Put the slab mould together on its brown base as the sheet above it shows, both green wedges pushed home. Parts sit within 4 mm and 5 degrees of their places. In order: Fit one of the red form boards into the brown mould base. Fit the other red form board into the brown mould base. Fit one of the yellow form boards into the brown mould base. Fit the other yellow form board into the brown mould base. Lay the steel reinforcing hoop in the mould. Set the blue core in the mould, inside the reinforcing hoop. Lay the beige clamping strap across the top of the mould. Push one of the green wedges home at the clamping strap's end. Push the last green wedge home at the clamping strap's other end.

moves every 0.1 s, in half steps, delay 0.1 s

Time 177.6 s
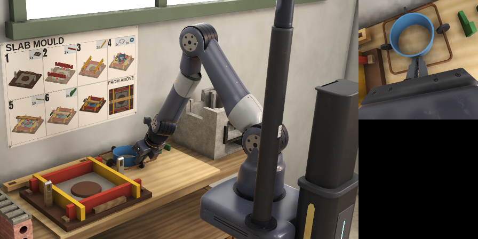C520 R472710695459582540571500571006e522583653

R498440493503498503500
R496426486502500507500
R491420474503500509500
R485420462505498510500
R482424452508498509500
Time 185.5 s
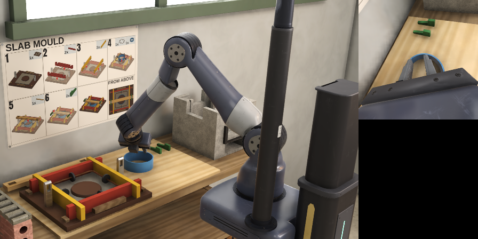C520 R473702703510570571599502484031e510589643

R504532514
R503532511499498502469
R501518509
R502504501500500500500
hold
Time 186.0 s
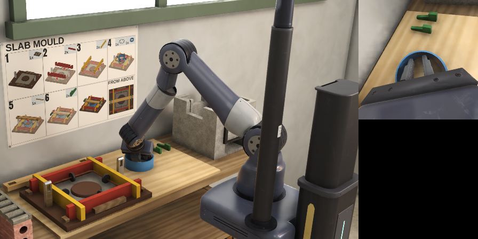C520 R474710706509569572599503485019e507595647

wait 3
R502498501
hold
hold
R511480485500506500510
R520462469502512501520
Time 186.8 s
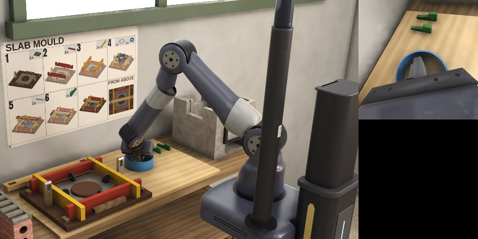C520 R474710706509569572599503485000e506595647

R527450450501516503500
R531446441499520502519
R533452441499518502500
R530470453500516500500
R521496475499512497500
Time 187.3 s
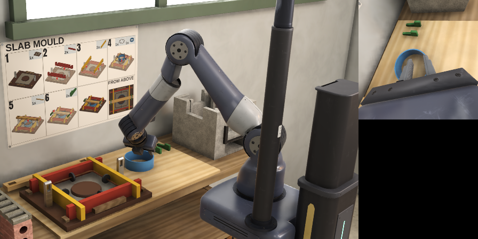C520 R481698693518569570596504471029e512585638

R512516495
R507516504498502499500
hold
hold
hold
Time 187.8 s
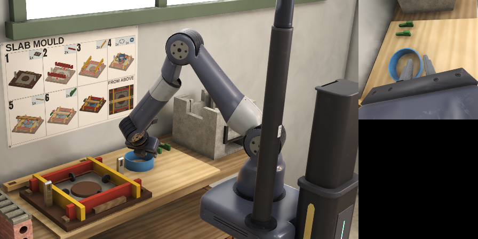C520 R484699691523570568594503466029e511585637

hold
R506514508
R510528516497500501500
R509534518
R507534517
R506532514
R503526509
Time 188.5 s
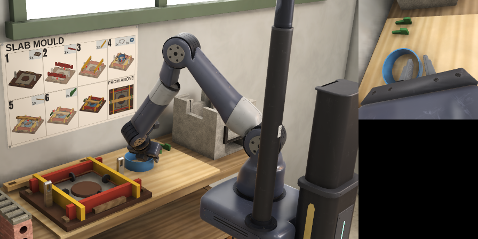C520 R485706694523570567594503465029e508590641

R503514505
R504504501
hold
R502498501499500502471
hold
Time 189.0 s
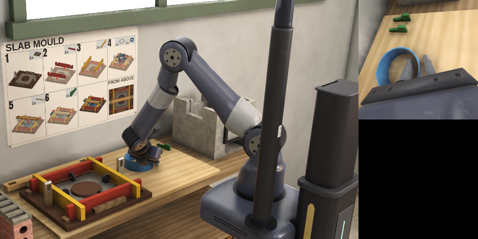C520 R486710695523571567594503465029e507592643

R503498499500500500500
hold
hold
hold
hold
